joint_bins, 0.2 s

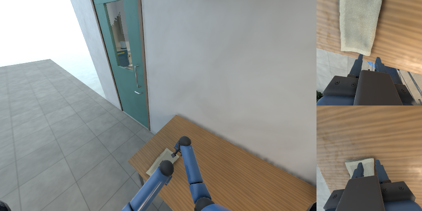R joints -6 12 89 -1 -88 46, 554 -169 83, 21 0 -98, -62 -77 -14, 38. L joints -44 3 100 -8 -104 2, 370 -20 81, 8 11 -99, -63 -76 -14, 38. Torso joints 721. Base. Head 0 38. Camera 117 0 901, 79 0 -61, 0 -100 0

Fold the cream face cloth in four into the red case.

130 126 134 128 123 110 116 139 127 134 134 128 100 115 128 128 128 128 128 128
